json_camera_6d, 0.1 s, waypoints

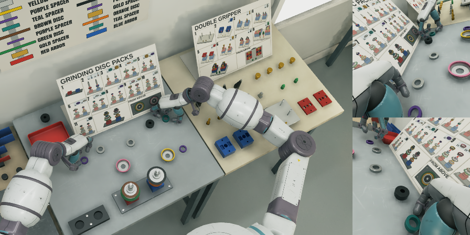R -45 7 1914, -15 62 77, -96 -28 3, 26, tips 24 26 133, 25 90 135, 9 55 93. L -373 161 1751, 5 54 84, -41 78 -48, 25, tips 24 -27 134, 25 -90 135, 9 -54 93. Base. Camera 1676, 11 -48 -87
{"right": {"position": [-0.045, 0.007, 1.914], "rotation": [-0.231, 0.738, -0.635, -0.961, -0.276, 0.028], "gripper": 0.026, "thumb": [0.024, 0.026, 0.133], "index": [0.025, 0.090, 0.135], "middle": [0.009, 0.055, 0.093]}, "left": {"position": [-0.373, 0.161, 1.751], "rotation": [0.909, 0.322, -0.264, -0.413, 0.775, -0.478], "gripper": 0.025, "thumb": [0.024, -0.027, 0.134], "index": [0.025, -0.090, 0.135], "middle": [0.009, -0.054, 0.093]}, "base": [0.000, 0.000, 0.000]}

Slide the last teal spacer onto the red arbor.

{"right": {"position": [-0.046, 0.007, 1.915], "rotation": [-0.228, 0.739, -0.634, -0.962, -0.273, 0.028], "gripper": 0.019, "thumb": [0.024, 0.031, 0.133], "index": [0.025, 0.085, 0.135], "middle": [0.009, 0.054, 0.092]}, "left": {"position": [-0.372, 0.161, 1.751], "rotation": [0.907, 0.328, -0.265, -0.418, 0.773, -0.477], "gripper": 0.025, "thumb": [0.024, -0.027, 0.133], "index": [0.025, -0.090, 0.135], "middle": [0.009, -0.054, 0.092]}, "base": [0.000, 0.000, 0.000]}
